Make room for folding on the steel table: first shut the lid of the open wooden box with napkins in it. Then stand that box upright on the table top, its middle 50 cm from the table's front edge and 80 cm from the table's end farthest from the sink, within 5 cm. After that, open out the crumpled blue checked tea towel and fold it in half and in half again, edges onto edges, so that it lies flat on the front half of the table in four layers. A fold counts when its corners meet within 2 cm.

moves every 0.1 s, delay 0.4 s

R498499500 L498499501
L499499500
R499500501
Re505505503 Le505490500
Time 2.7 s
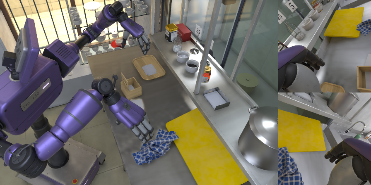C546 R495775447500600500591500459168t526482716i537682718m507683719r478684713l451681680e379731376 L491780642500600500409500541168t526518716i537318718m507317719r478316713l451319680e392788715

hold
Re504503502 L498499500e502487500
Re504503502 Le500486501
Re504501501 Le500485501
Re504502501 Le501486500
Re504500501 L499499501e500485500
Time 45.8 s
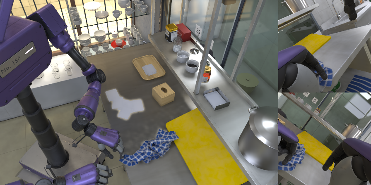C546 R451824394549585519580448530036t526539718i526625719m511576630r483571616l463568605e284738319 L463858446529594481407532516026t527455717i527381719m511424628r483430614l463432603e414808589

L499507502494501488500
L499505501495501490500t500501500
L499504501496501493500
hold
hold
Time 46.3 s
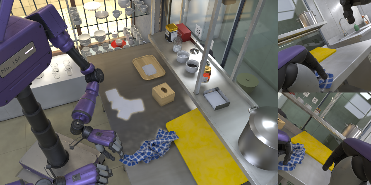C546 R451824394549585519580448530036t526539718i526625719m511576630r483571616l463568605e284738319 L464861446550581469418555513028t526456718i527380720m511424630r483430616l463432604e410811595

L499499500
hold
L499500500
L502504502
L505508504e506496497
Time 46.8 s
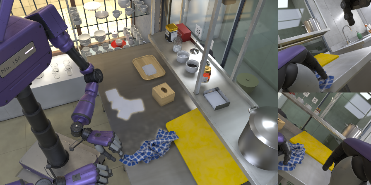C546 R451824394549585519580448530036t526539718i526625719m511576630r483571616l463568605e284738319 L464862446556575465423563511028t526456718i527380720m511424630r483430616l463432605e408812597

L507509505i500500499m499499500
L508506504
L509503504
L510501505
L510500505
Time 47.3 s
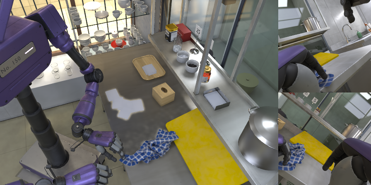C546 R451824394549585519580448530036t526539718i526625719m511576630r483571616l463568605e284738319 L466865447556575466423563511028t526456718i527380720m511424630r483430616l463432605e408812597

L508500504t500497500i499502500
L504498502i499500500m500500499r500500499l500500499
L499497500t500494499i500504499m500500495r500499496l500499496
L497497499t500496500i500503500m500501500r500499500l501500500
L497497498t500496500m500501501r500500501l501500501
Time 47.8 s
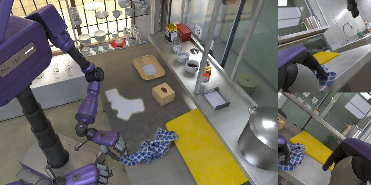C546 R451824394549585519580448530036t526539718i526625719m511576630r483571616l463568605e284738319 L472866449556575465423563511029t526456718i527380719m510423630r483430616l463432605e410811599

L498497498i499501501
L498497498t500497500i500506500
L497497499t500497500i500504500m500499501
L497497499t500496500i500505500
L497497499i500504500
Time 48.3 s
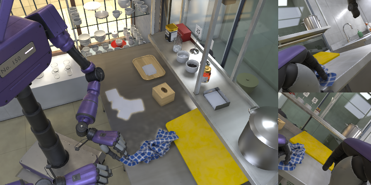C546 R451824394549585519580448530036t526539718i526625719m511576630r483571616l463568605e284738319 L472865448556575465423563511020t527450717i527383719m511425629r483430615l463431604e410811599

L498497498t500497500i500508500
L498497498t500497500i500505500
L497497499t500493500i500505500
L497497499t499497500i500505500e505497493
L497497498t499494500i500505500
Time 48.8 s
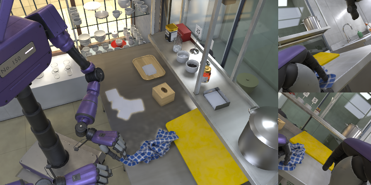C546 R451824394549585519580448530036t526539718i526625719m511576630r483571616l463568605e284738319 L471865447556575465423563511013t527446717i527389720m511424630r483430615l463431604e410811598

L498497498i500505500
L497497498i500505500
L497497499t500496500i500505500
L497497499t500496500i501506500
Lt500496500i501506500
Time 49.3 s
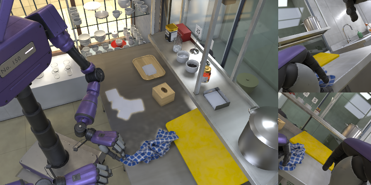C546 R451824394549585519580448530036t526539718i526625719m511576630r483571616l463568605e284738319 L470864446556575465423563511002t526439718i528398720m511424630r483430615l463431604e410811597

Lt500496500i501506500
Lt500496500i501506499
Lt500495500i501506499
Lt500494500
Lt500497499i500505499
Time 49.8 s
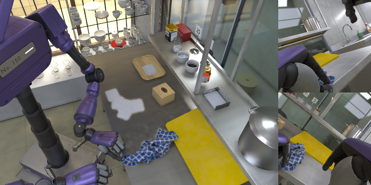C546 R451824394549585519580448530036t526539718i526625719m511576630r483571616l463568605e284738319 L469863446556575465423563511000t526433718i529406720m511424630r483430615l463431604e410811596

Lt500491497i501510497m500500497r500500497l500500498
Lt501486495i502514495m500501494r500500495l501500495
Lt501484495i502514495r500500495
Lm500500494r500500495l501499496
Lm500500494r500499495l501499496
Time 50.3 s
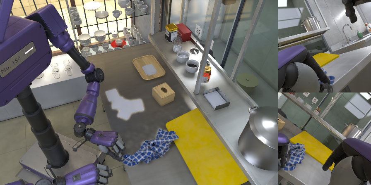C546 R451824394549585519580448530036t526539718i526625719m511576630r483571616l463568605e284738319 L469863446556575465423563511000t526433719i529408720m511424630r483430615l463431604e410811596

Lm500500494r500499495l501499496
Lm500500495r500499495l501499496
Lm500500495r499499495l500499496
L500499500m501500495r499499495l500499496
L501492501m501499495r499499496l500499496
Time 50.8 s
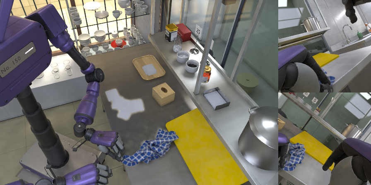C546 R451824394549585519580448530036t526539718i526625719m511576630r483571616l463568605e284738319 L469863446556575465423563511000t527435719i529411719m511424619r483429607l463430596e410811596

L502482502r500498497l500499497
L504474503m500498497r500498498l500498498e512492500
L505470504m499498498r499498498e515491501
L507468507501501500500r499498498l500499499e516490505
L507468511502501500500m500499499r499497498e517489509
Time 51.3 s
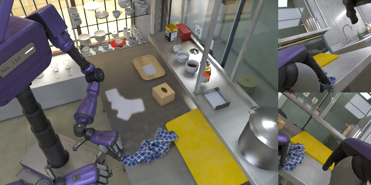C546 R451824394549585519580448530036t526539718i526625719m511576630r483571616l463568605e284738319 L470861446556575465423563511000t527435719i529411719m512424612r483429600l462428591e410811597

L508464515502502500500e519487513
L509462520502503500500e521485518
L509462522503503500500e522483521
L510463524503503500500e522481521
L510463524503503500500e522480521
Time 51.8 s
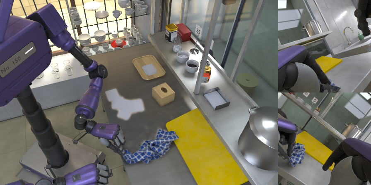C546 R451824394549585519580448530036t526539718i526625719m511576630r483571616l463568605e284738319 L474842451555576466423562514000t527435719i529411719m511421609r482425598l461427589e418806603

L510463524504503500500e522478520
L510462524504503500500e521477519
L510462524504503501500e521476519
L510462524503503501500e521475519
L510463524503503500500e520474519
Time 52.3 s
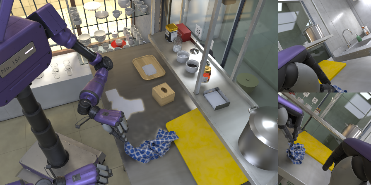C546 R451824394549585519580448530036t526539718i526625719m511576630r483571616l463568605e284738319 L479822463552579467423560523000t527435719i529412719m511421609r482425597l461427589e429796617

L510463524504503500500e519473518
L510462523504503500500e518472518
L510462523504503500500e517471518
L509462523504503501500e516470518
L509463523503503501500e515469518
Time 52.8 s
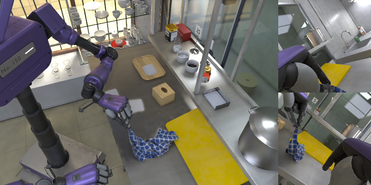C546 R451824394549585519580448530036t526539718i526625719m511576630r483571616l463568605e284738319 L484805475549581468424558530000t527435719i529412719m511421609r482425597l461427589e437786628

L509464523503503500500e513469518
L507471519503502500500e510476513
L505478513e508483507
L503489507501500500500e505491501
hold
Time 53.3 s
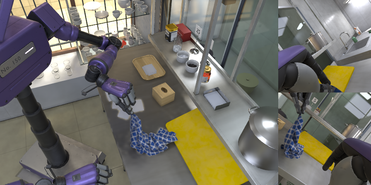C546 R451824394549585519580448530036t526539718i526625719m511576630r483571616l463568605e284738319 L489785487546584471426555539000t527435719i529412719m511421609r482425597l461427589e445770641

L499499501
hold
hold
hold
hold
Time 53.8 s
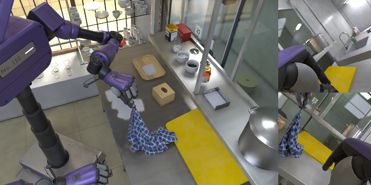C546 R451824394549585519580448530036t526539718i526625719m511576630r483571616l463568605e284738319 L492777492545585472426553542000t527435719i529412719m511421609r482425597l461427589e447761647

hold
hold
hold
hold
hold
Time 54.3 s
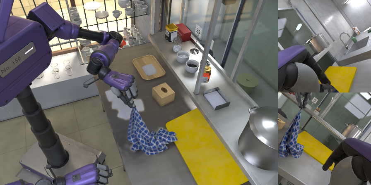C546 R451824394549585519580448530036t526539718i526625719m511576630r483571616l463568605e284738319 L491777492545585472426553541000t527435719i529412719m511421609r482425597l461426589e447762647

hold
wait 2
R503501511499501502500t500505500i500499501
R508502523498502505500i500496501
R514503536497504509500i500495500e560483505
R518504544497505512500t500503499i500497499e573480510
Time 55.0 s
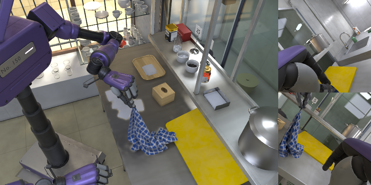C546 R451824394549585519580448530036t526539718i526625719m511576630r483571616l463568605e284738319 L491777492546585472426553541000t527435719i529412719m511421609r482425597l461427589e447762647

R519506551496504514500t500501500i500497500
R521505552495504514500
R521504553495504514500t500499500i499498500e583486531
R521504553495504513500e574503537
R521504553496505513500e566520543
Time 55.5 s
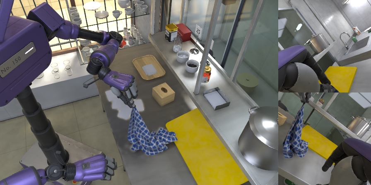C546 R459827413535593513589463525028t526545717i527622719m511576630r483570616l463568605e311731323 L491777492546584472426553541000t527435719i529412719m511421609r482425597l461427589e447762647

R520505553496505512500e559533549
R520506552496504511500e552539553
R520507550497504510500e548536556
R520511547497505510500
R520517545497505509500i501500500m499500500
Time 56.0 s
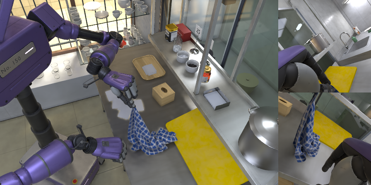C546 R468831437511599505598488519028t526544717i526620720m511576630r483570616l463568605e341731337 L491777492546585472426553541000t527435719i529412719m511421609r482425597l461427589e447762646

R517525535498503505500
R512532521499502501500
R506531507500502498500e506519521
R502524500e499516509
R501513498i499500500
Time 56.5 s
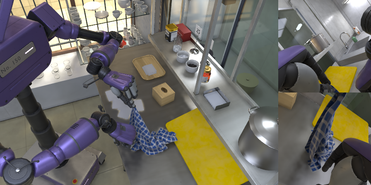C546 R478840464485599498598515511028t526544717i527620720m510576630r483570616l463568605e371744372 L492778492546585472426553541000t527435719i529412719m511421609r482425597l461427589e447762646

R500505499
Rm501500500
R498500499i499500500
hold
hold
